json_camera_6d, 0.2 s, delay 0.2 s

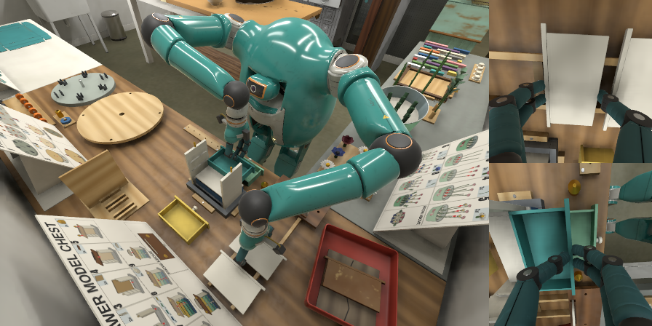R -25 -27 772, -2 64 76, 65 -57 49, 1, tips 0 -9 145, 12 9 147, -12 9 146. L 25 240 638, 1 64 77, -65 59 -48, 74, tips 0 47 146, 12 -44 147, -12 -44 146. Base. Camera 668, 1 -65 -76
{"right": {"position": [-0.025, -0.027, 0.772], "rotation": [-0.756, -0.508, 0.413, 0.655, -0.571, 0.494], "gripper": 0.001, "thumb": [0.000, -0.009, 0.145], "index": [0.012, 0.009, 0.147], "middle": [-0.012, 0.009, 0.146]}, "left": {"position": [0.025, 0.240, 0.638], "rotation": [0.762, 0.493, -0.419, -0.647, 0.591, -0.481], "gripper": 0.074, "thumb": [0.000, 0.047, 0.146], "index": [0.012, -0.044, 0.147], "middle": [-0.012, -0.044, 0.146]}, "base": [0.000, 0.000, 0.000]}

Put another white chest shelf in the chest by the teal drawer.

{"right": {"position": [-0.042, -0.011, 0.758], "rotation": [-0.750, -0.513, 0.418, 0.661, -0.567, 0.491], "gripper": 0.000, "thumb": [0.000, 0.006, 0.137], "index": [0.012, -0.003, 0.141], "middle": [-0.012, -0.001, 0.142]}, "left": {"position": [0.025, 0.240, 0.638], "rotation": [0.762, 0.494, -0.419, -0.648, 0.591, -0.481], "gripper": 0.059, "thumb": [0.000, 0.035, 0.145], "index": [0.012, -0.034, 0.146], "middle": [-0.012, -0.034, 0.146]}, "base": [0.000, 0.000, 0.000]}
